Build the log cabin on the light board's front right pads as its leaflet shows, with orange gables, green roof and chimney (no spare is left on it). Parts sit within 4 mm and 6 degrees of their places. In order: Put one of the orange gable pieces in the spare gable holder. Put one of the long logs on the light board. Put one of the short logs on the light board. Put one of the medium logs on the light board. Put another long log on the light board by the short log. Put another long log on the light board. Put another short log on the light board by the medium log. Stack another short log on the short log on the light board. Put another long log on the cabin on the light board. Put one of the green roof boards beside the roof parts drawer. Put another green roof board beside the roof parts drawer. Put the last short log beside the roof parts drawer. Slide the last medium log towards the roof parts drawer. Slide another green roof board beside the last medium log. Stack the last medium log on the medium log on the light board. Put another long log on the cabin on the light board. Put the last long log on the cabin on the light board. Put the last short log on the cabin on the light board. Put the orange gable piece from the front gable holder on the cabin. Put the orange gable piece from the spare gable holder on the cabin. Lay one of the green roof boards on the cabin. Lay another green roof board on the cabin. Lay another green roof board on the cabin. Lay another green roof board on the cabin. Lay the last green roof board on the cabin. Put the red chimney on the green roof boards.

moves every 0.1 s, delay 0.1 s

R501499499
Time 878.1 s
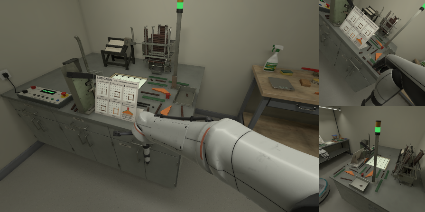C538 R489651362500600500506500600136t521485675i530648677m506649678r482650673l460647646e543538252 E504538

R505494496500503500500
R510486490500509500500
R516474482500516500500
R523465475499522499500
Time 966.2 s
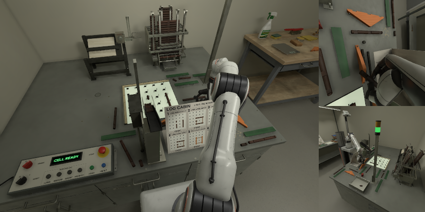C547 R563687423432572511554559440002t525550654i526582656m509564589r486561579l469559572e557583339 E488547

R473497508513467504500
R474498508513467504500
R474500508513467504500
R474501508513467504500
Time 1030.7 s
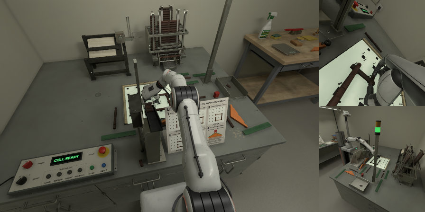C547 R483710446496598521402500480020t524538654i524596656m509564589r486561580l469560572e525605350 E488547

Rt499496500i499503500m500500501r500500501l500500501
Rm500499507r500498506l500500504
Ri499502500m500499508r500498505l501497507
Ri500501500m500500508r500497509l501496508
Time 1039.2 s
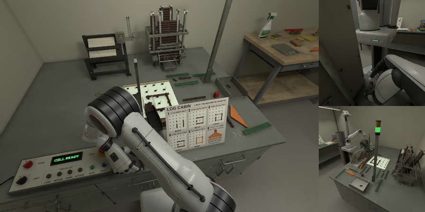C547 R475705330554581523540500408027t521532676i522600678m509561605r486557593l470556584e473575307 E488547

R501507500
R501503499m500500501
R501501499
Ri499500500l501500500
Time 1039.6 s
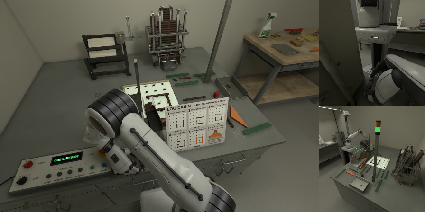C547 R475708330554581523540500408028t521532676i522601678m509562606r486557593l469556585e472576308 E488547

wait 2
Rt500504500i500496500
hold
Ri500496500
Rt500503500i500496500
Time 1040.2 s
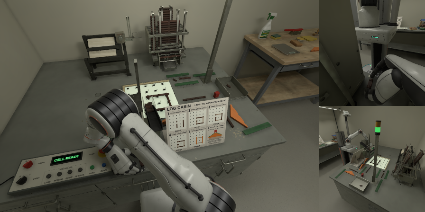C547 R474708330554581523540500408023t522535676i522598678m509562606r486557593l470556585e473576308 E488547

Rt500503500i500496500
Ri500496500
Rt500503500i500496500
Rt499500500i500499500
Rt500505499i500495499m500500498r500500498l500500498
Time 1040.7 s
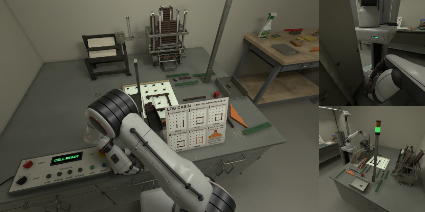C547 R474708330554581523540500408019t522538676i522595678m509562606r486557593l470556585e473576308 E488547

Rt501510498i501490497m500499495r500500496l500500496
Rt501511498i501488497r500500496l501500496
Rt501512497i501488497m500500495r500500496l501501496
Rm500500495r500500496l501501496
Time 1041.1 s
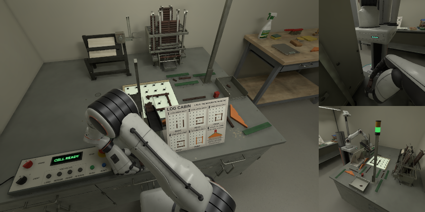C547 R474708330554581523540500408017t522538676i522593678m509561602r486557590l470556581e473576308 E488547

Rr500501496
Rm500500496r500501496l500501497
Rm500500496r500501496l500501497
R501494500
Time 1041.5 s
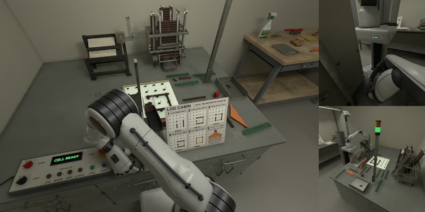C547 R474708330554581523540500408017t522539676i521593678m509561596r486557585l470557577e473576308 E488547

R501486500m500500496r499501496l500501497
R498479502502502501500
R491475506504506501500m500501497r499502498l500501498
R482470513508513502500
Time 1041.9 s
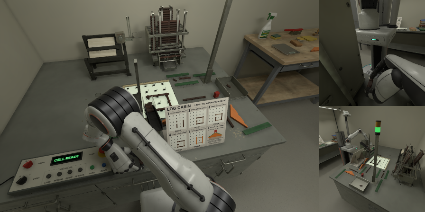C547 R474703331553581524539502408017t522539676i521593678m509562592r486558581l469559574e475572307 E488547

R473464521512521504500m500502498r500502499l500501499
R468458527515526505500
R469455531516528505500
R472454535517528506500
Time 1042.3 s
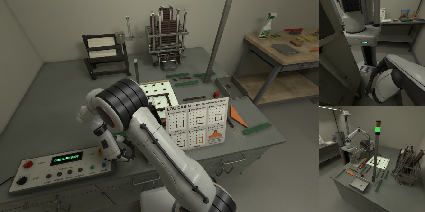C547 R463687339555580522511519402018t522539676i521593678m510564589r486560580l469560573e481566307 E488547

R476452538518529507500
R483452540518528507500
R489452542519528507500
R493453542519528507500
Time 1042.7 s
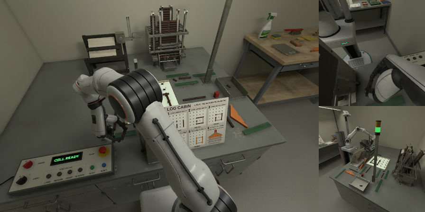C547 R452667355557580518467542416018t522539676i521593678m510564589r486560580l469560572e489560308 E488547

R496452541518529507500
R499452540516530508500
R502451538514531508500
R505454537511531509500
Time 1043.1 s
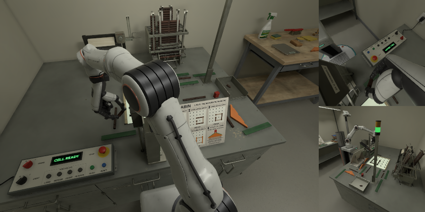C547 R450646373556582512431554452018t522539676i521593678m510564589r486560580l469560572e498554307 E488547

R507457538508532510500
R510466540504532511500
R514475543501532511500
R519488548498532512500
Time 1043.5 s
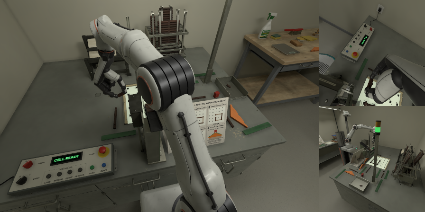C547 R451628389546589496411546498018t522539676i521593678m510564589r486560580l469560572e505553310 E488547

R523502552495531514500
R527517554494530514500
R528529553495527515500
R526539549496524515500
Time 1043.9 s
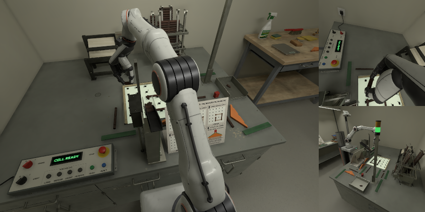C547 R459628410521594472413530538018t522539676i521593678m510564589r486560580l469560572e512560323 E488547

R523546544498522514500
R520551540500520513500t500511498r500501499
R518553536502520512500
R518556535502521511500
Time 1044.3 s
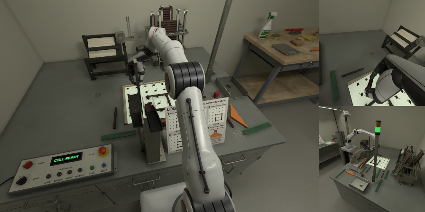C547 R466646430491593465425517564018t522539676i521593678m510564589r486560580l469560572e520571334 E488547

R518555534502521510500
R518555534502521510500
R519555535501522511500
R519554534501522511500
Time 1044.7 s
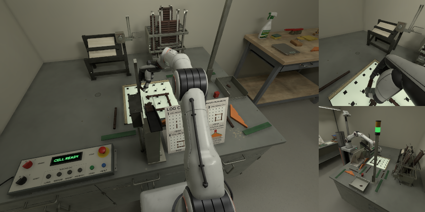C547 R472669446466590471445507584018t521539676i521593678m510564589r486561579l469560572e526580341 E488547

R518551532501521510500
R515543526501519508500
R511532519502515506500
R506519510502510503500
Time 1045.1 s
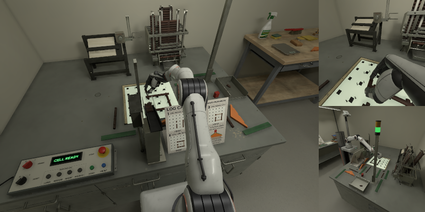C548 R479690460446582482471502596018t521539676i521593678m510564589r486561579l469560572e530595347 E488547

R503510503
hold
hold
hold
